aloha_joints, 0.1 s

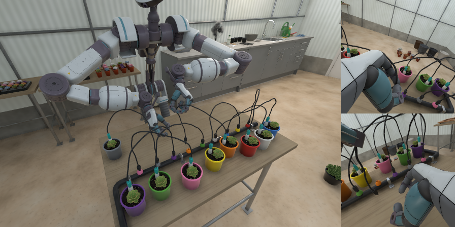R joints 75 59 -108 136 -17 -76 162, 519 -136 63, 49 55 -68, 75 -66 0, 16, tips 24 33 133, 26 84 135, 9 54 93. L joints 88 32 -94 133 9 -83 145, 575 -113 218, 31 -67 -68, -91 -42 0, 0, tips 24 -46 134, 28 -65 136, 9 -56 79. Torso joints 507. Base. Camera 1145 -427 637, -75 37 -54, 46 89 -3
[1.536, 0.567, -1.639, 2.313, 0.163, -1.452, 2.537, 0.00, 0.024, -0.046, 0.134, 0.028, -0.065, 0.136, 0.009, -0.056, 0.079, 1.309, 1.033, -1.878, 2.368, -0.303, -1.329, 2.833, 0.13, 0.024, 0.033, 0.133, 0.026, 0.084, 0.135, 0.009, 0.054, 0.093, 0.507, 0.000, 0.000, 0.000]

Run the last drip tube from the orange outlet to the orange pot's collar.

[1.535, 0.567, -1.641, 2.312, 0.160, -1.450, 2.537, 0.00, 0.025, -0.054, 0.130, 0.029, -0.058, 0.132, 0.009, -0.056, 0.079, 1.222, 0.941, -1.771, 2.319, -0.281, -1.440, 2.826, 0.14, 0.024, 0.033, 0.133, 0.026, 0.084, 0.135, 0.009, 0.054, 0.093, 0.507, 0.000, 0.000, 0.000]
